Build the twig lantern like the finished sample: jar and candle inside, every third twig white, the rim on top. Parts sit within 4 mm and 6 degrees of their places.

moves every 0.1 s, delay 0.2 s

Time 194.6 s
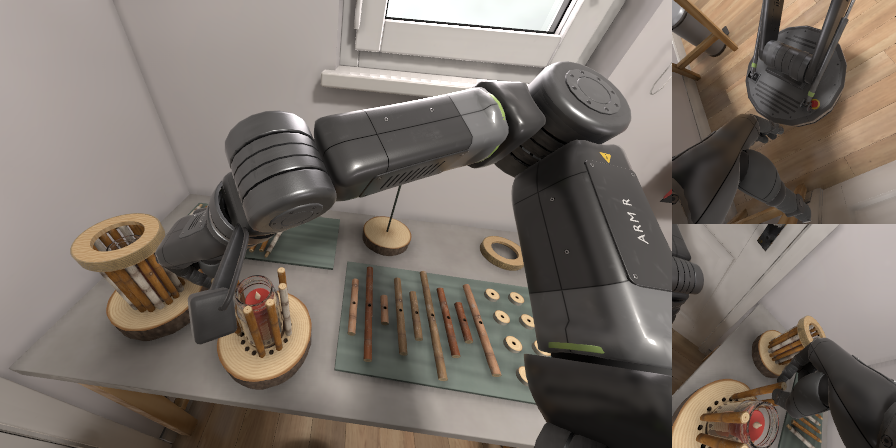C540 R464571297497598519400495509000t515536624i516558625m507545562r490542556l478541551e562518318 L425657232452588496412452502096t515512623i521394624m504394625r487393622l472396602e384596175 E476532

hold
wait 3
R502499501
hold
hold
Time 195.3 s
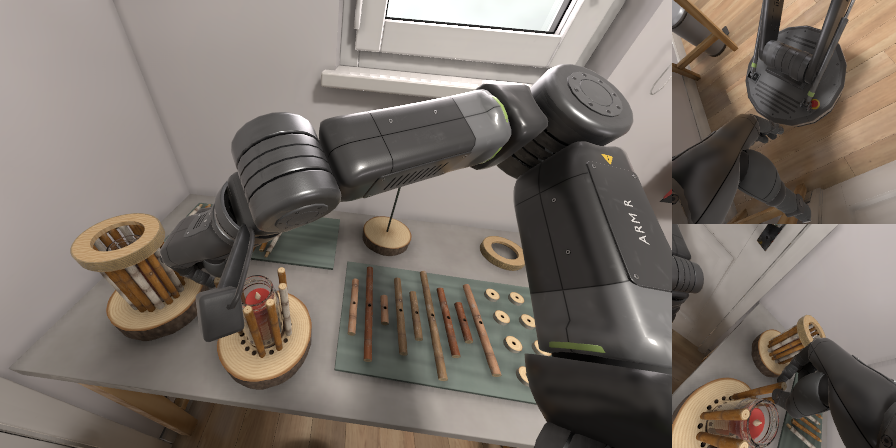C540 R464571297497598519400496509000t515536624i516558625m507545562r490542556l478541551e562518318 L425657232452588496412452502096t515512623i521394624m504394625r487393622l472396602e384596175 E476532

hold
R501500499
hold
R501501498
R501501499
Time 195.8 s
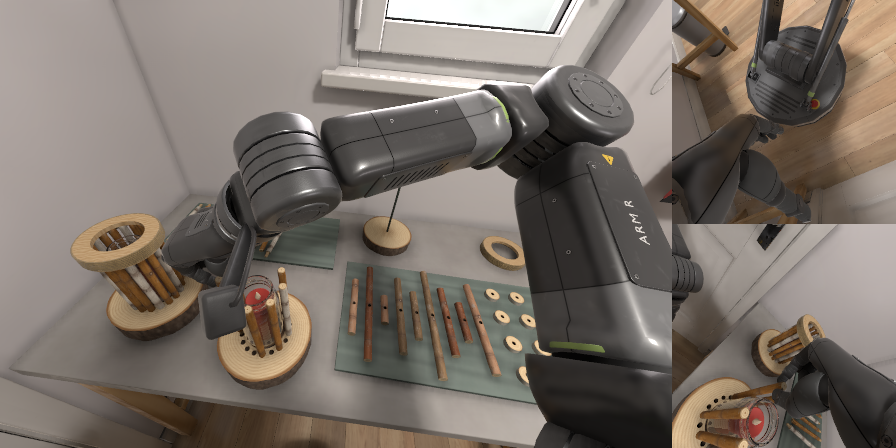C540 R464571298497598519400496509000t515536624i516558625m507545562r490542556l478541551e562519318 L425657232452588496412452502096t515512623i521394624m504394625r487393622l472396602e384596175 E476532

R501501499
R501502500
R501503500
R501503500
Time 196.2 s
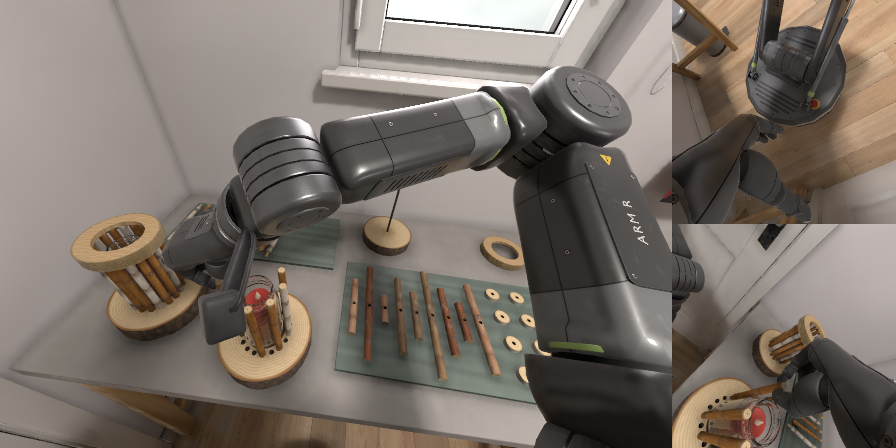C540 R464571297497598519400496509000t515536624i516558625m507545562r490542556l478541551e562519318 L425657232452588496412452502096t515512623i521394624m504394625r487393622l472396602e384596175 E476532

hold
R501500500
hold
hold
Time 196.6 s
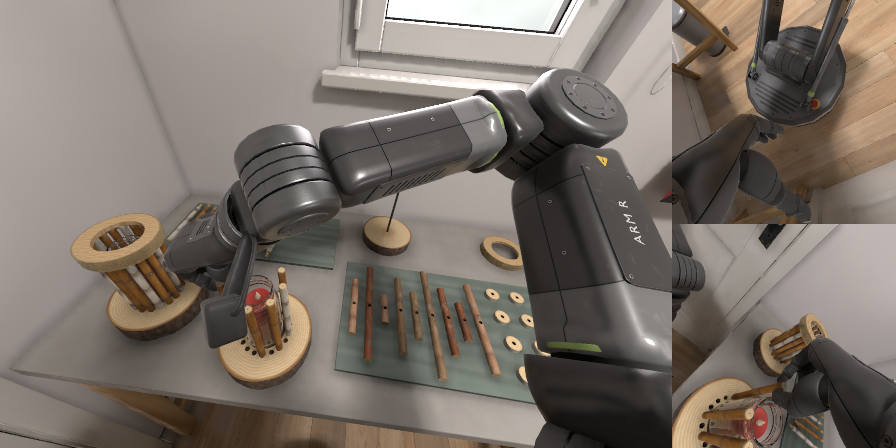C540 R464573297497598519400496509000t515536624i516558625m507545562r490542556l478541551e562519318 L425657232452588496412452502096t515512623i521394624m504394625r487393622l472396602e384596175 E476532

R501501500
R501503500
R501504500
R501503499t501509497i501492497r500501499
Rt500503499i500497499r500501500e501497499
Rt500499500i500501500r500499500
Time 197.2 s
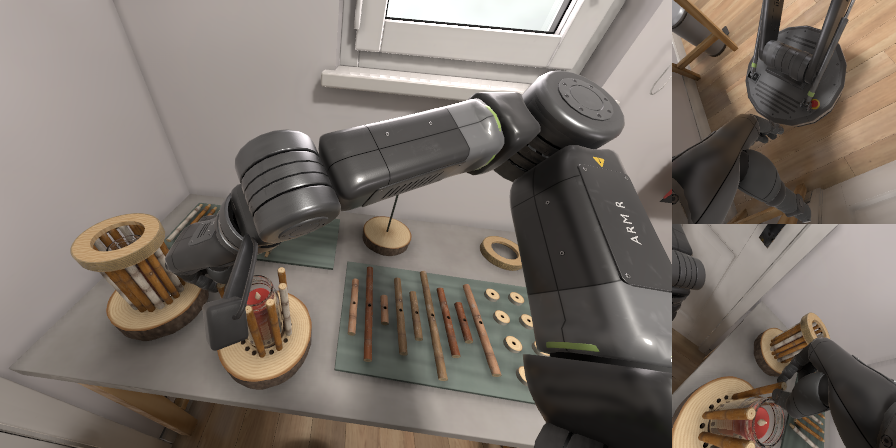C540 R464574297497598519400496509000t515536624i516558625m507545562r490542556l478541551e562520319 L425657232452588496412452502096t515512623i521394624m504394625r487393622l472396602e384596175 E476532

Rt500499500i500501500r500499500
Rt500498500i500502500
Rt500498500i500502500
Rt500498500
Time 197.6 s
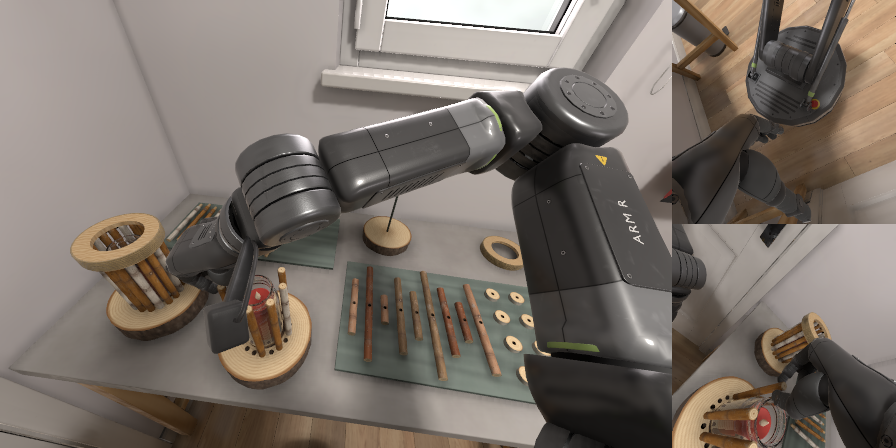C540 R464574297497598519400496509003t515534624i516560625m507545562r490542556l478541551e562519318 L425657232452588496412452502096t515512623i521394624m504394625r487393622l472396602e384596175 E476532

Rt500498500m500500502r500500502l500499501
R501497500m500499505l500499504
R501490500m500497506r500499506l500499503
R501482501m500499504r500499504l501499505
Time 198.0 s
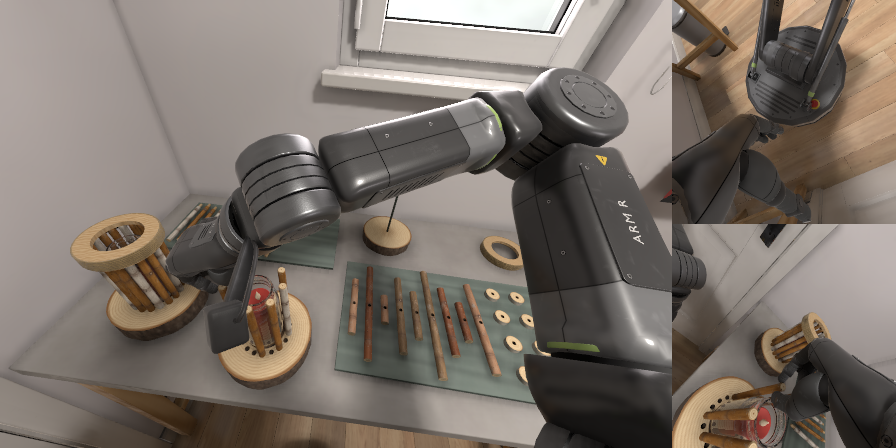C540 R464574297497598519400496509006t515532624i516562626m507545564r490542558l478541552e562519318 L425657232452588496412452502096t515512623i521394624m504394625r487393622l472396602e384596175 E476532

R502479509m500500502l501500503
R502483520500501499500m500500502r500500502l500500503
R503490535501502499500r500500502l500500502
R503498547501502499500m500500502r500500502e510510503
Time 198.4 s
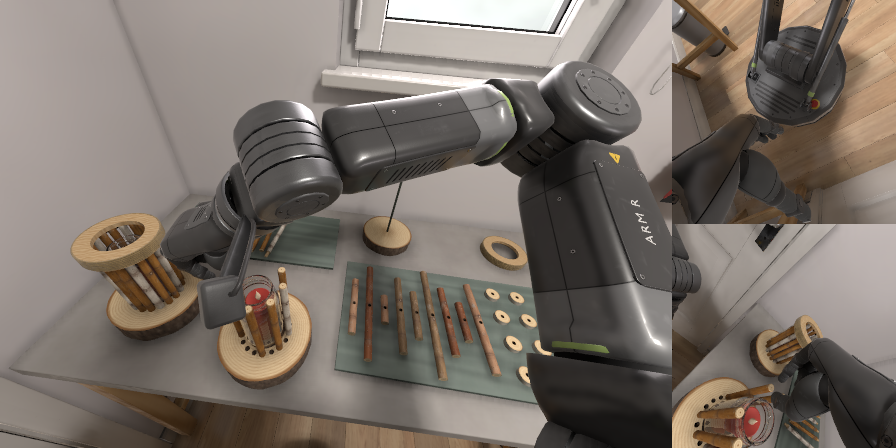C540 R464567301498598519401496509006t515532624i516562626m507544568r490541562l478540557e564518317 L425657232452588496412452502096t515512623i521394624m504394625r487393622l472396602e384596175 E476532

R504505555501502499500m500500502r500500502l501500501e510515505
R504510556501502499500r500500502l501500501e508517506
R504516554502502499500m499500502r500500502e505519507
R504520552502502500500m499500502e503517506
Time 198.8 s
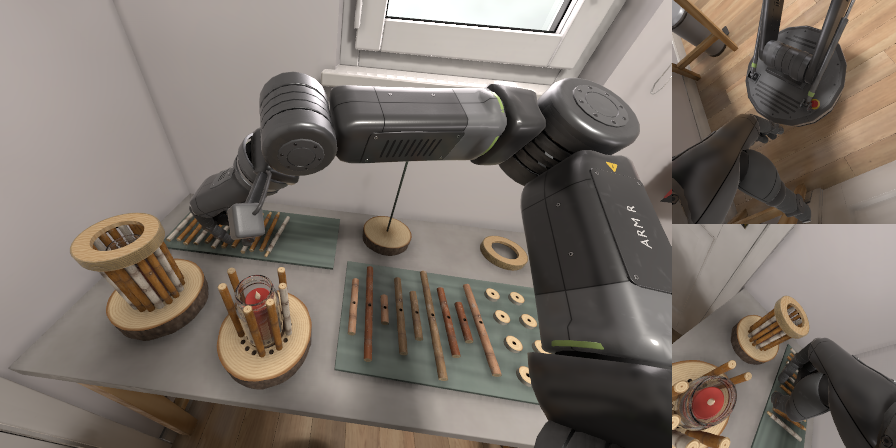C540 R465568321500598520401498512006t515532624i516562626m507543571r490540564l479540558e567523319 L425657232452588496412452502096t515512623i521394624m504394625r487393622l472396602e384595175 E476532

R504525551502502500500m500500502l500499501
R504526549502502499500m500500502
R504528549502502499500m500501502
R503527548502502499500
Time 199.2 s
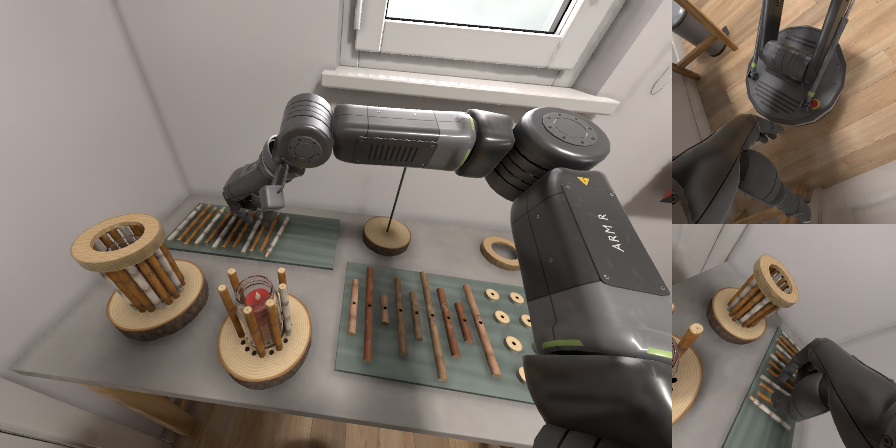C540 R466577339501598522401498514006t515532624i516562626m506543573r490540566l479539559e568529321 L425657232452588496412452502096t515512623i521394624m504394625r487393622l472396602e384596175 E476532

R503528548e491519506
R503528548501502500500e487518506
R503527548502502500500
R503528547502503499500
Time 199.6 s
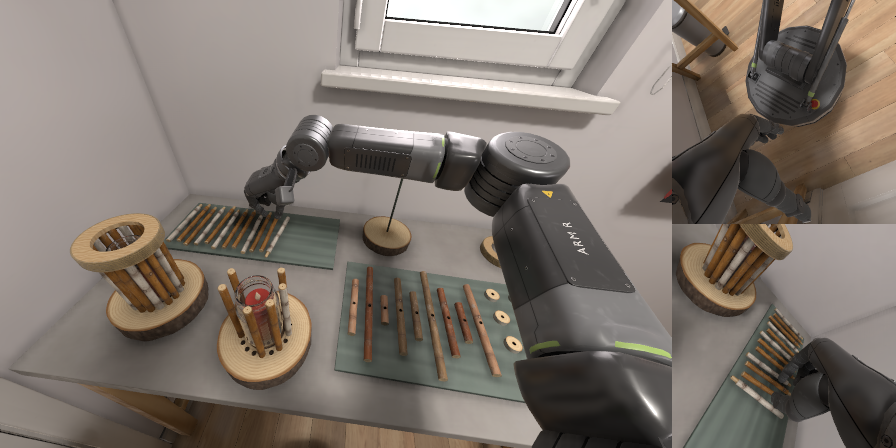C540 R467590362503597523401499517006t515532624i516562626m506544575r490540566l478539560e564539324 L425657232452588496412452502096t515512623i521394624m504394625r487393622l472396602e384596175 E476532

R503529544502502499500
R503531539502502499500
R502530527
R501526513
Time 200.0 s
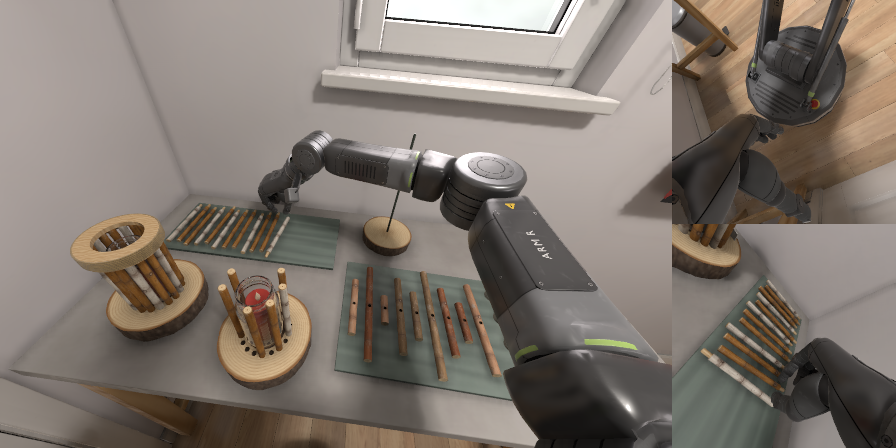C540 R468601378505597524402501519006t515532624i516562626m506544575r490540566l478539560e558546326 L425657232452588496412452502096t515512623i521394624m504394625r487393622l472396602e384596175 E476532

R501515503e497506500
hold
hold
hold
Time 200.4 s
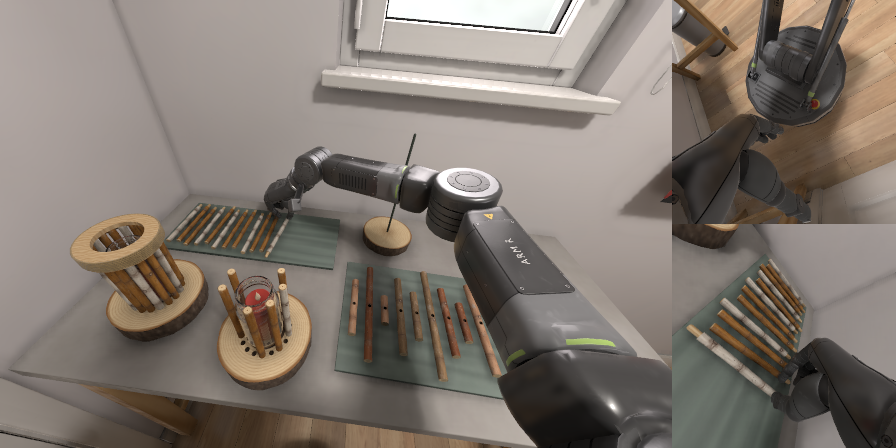C540 R468610383506597525402501520006t515532624i516562626m506544575r490540566l478539560e554552326 L425657232452588496412452502096t515512623i521394624m504394625r487393622l472396602e384596175 E476532

hold
hold
hold
R500498499
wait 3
R502506502
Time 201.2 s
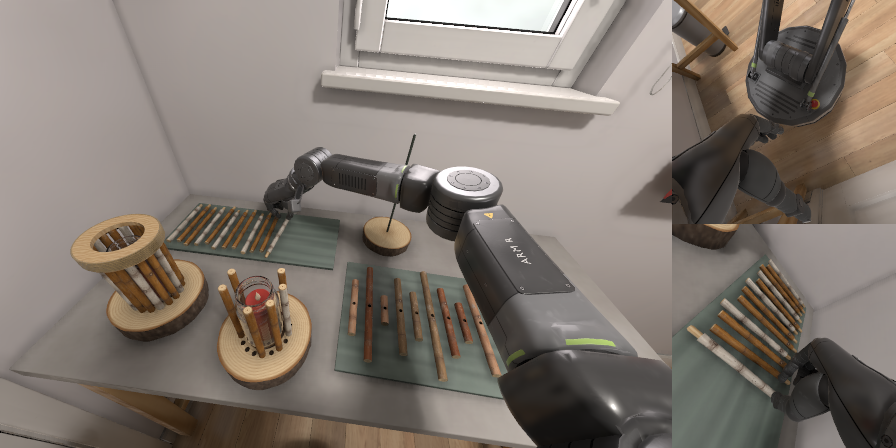C540 R468610383506597525402501520006t515532624i516562626m506544575r490540566l478539560e554552326 L425657232452588496412452502096t515512623i521394624m504394625r487393622l472396602e384596175 E476532

R503513504
R503515504
R501511502
hold
R501501499
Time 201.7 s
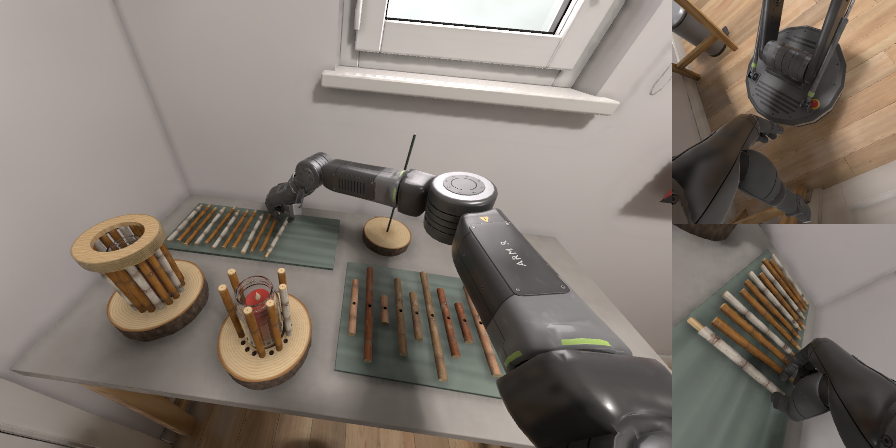C540 R469615385506597525402501520006t515532624i516562626m506544575r490540566l478539560e553555326 L425657232452588496412452502096t515512623i521394624m504394625r487393622l472396602e384596175 E476532

hold
Rt500505500i500495500
hold
Ri500495500
